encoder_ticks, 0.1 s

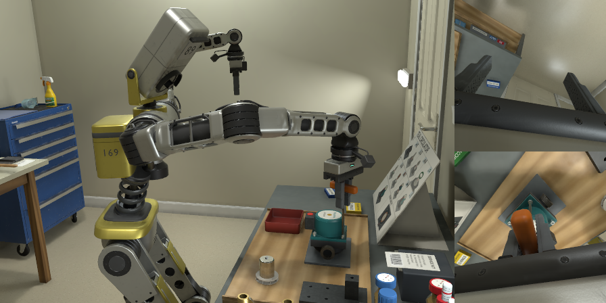R joints 107 29 -118 61 -67 81 77, 573 -234 178, 0 0 -100, -76 -65 0, 17. L joints 12 132 -1 93 133 -99 2, 311 448 404, 0 0 -100, 0 100 0, 110. Torso joints 401. Base. Camera 288 -1325 615, -1 97 -25, 100 0 -4
3266,2374,710,2747,1280,2968,2921,17,2182,3551,2041,3109,3556,920,2072,110,401,0,0,2048

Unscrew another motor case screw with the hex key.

3280,2365,677,2745,1307,2954,3211,0,2183,3551,2040,3110,3556,920,2072,110,401,0,0,2048
